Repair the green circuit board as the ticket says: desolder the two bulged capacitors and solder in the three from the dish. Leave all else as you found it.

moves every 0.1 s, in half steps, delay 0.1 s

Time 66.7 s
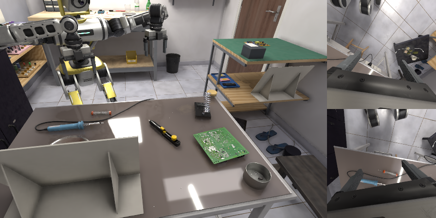C535 R404597449500600500583500556110e336554429 L488590511500600500583500556110e493546582

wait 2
L504502497499498497500
L507506490498494495500
L512510484496490489500
L517512477494488484500
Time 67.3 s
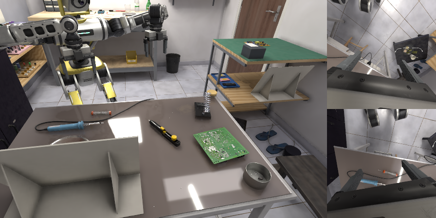C535 R404597449500600500583500556110e336554429 L489591510503600499581498559110e493546582

L520514472491486481500
L523514465488484479500
L525514456482484476500
L526512450479484475500
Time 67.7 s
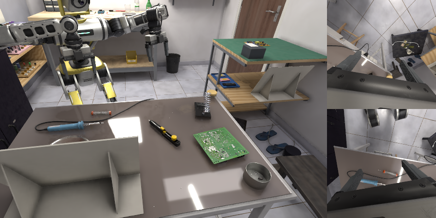C535 R404597449500600500583500556110e336554429 L494594503519598492573491568110e494545579

L525510443473484472500e501490478
L522506435468486474500e500490476
L517498426463492476500e501494478
L510492418457498478500e501498478
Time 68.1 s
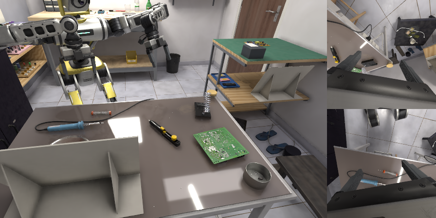C535 R404597449500600500583500556110e336553429 L498596489539589475563494577110e494544574

L500482410452506480500e503500479
L489472406449514483500e504506482
L476460405445522485500e503506488
L465446406443530489500e502506492
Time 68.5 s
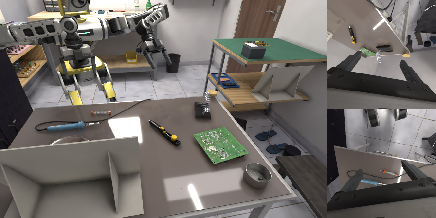C535 R404597449500600500583500556110e336553429 L497591469547568443568513572110e494544568

L450432413445538490500e504512497
L441424424449546487500e505518503
L433418440452552484500e506522507
L425416458456554481500e506522511
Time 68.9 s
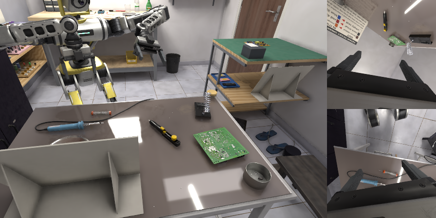C535 R404597449500600500583500556110e336554429 L486577451528535411587529539110e495546567

L420422478462556478500e504520515
L418436495469556472500e503520517
L421454509475556468500e503522517
L424474522481554465500e503522517
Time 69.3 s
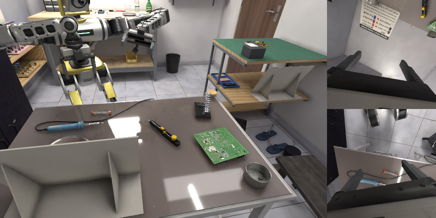C535 R404597449500600500583500556110e336554429 L467562447491508401598517492110e496550570

L430496531489550462500
L441516536497544459500
L454532541502540457500e500514518
L470546541509534458500e500518513
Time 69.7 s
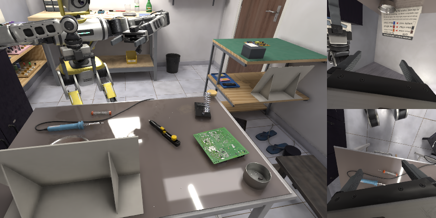C535 R404597449500600500583500556110e336554429 L453562455458510410589487457110e497553573

L483558541513528458500e500518513
L497562539515524458500e500514513
L512562536517518459500e499512511
L523562535518512462500e499510513
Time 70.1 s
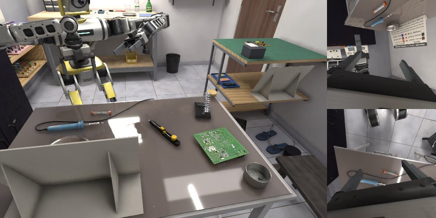C535 R404597449500600500583500556110e336554429 L451575464447534422571466438110e497557577

L529560533519508465500e498504510
L533552529518506466500e498502508
L536544526518504471500e499504506
L535538523516500475500e500508509
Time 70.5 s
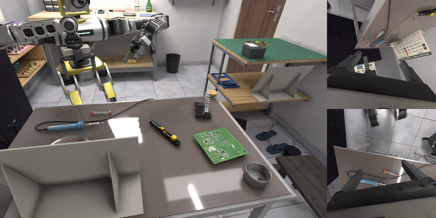C535 R404597449500600500583500556110e336554429 L458587471455557431556458429110e496559579

L533530520512498479500e499508506
L527524517510498483500
L521518512508500488500
L513510506506500492500
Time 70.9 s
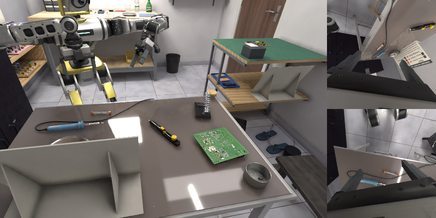C535 R404597449500600500583500556110e336553429 L464594475465569436550456425110e496560581

L507504503
hold
L500500500
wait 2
L536530504498488510484
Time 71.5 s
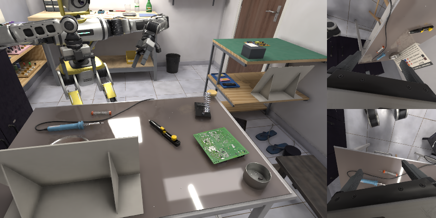C535 R404597449500600500583500556110e336554429 L466595475467571438549457425110e496560581

L572558507495478520469
L586570509496474522500
L584568509496474522484
L584568509496474522500
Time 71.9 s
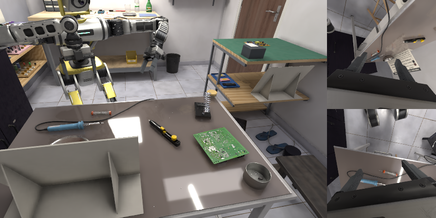C535 R404597449500600500583500556110e336554429 L478605476468566432564462433079e495564586

L586568509496472522484
L586568509496472522500
L586568509497474521484
L584568509495474520500
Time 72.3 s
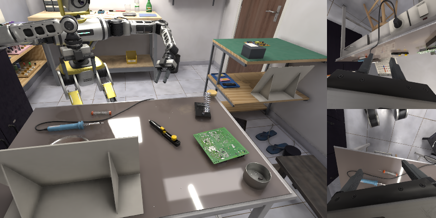C535 R404597449500600500583500556110e336554429 L497620478471558424582473449047e495569587

L584568509494472522485
L586568509496474522500
L586568509496474522484
L586568509496472522500
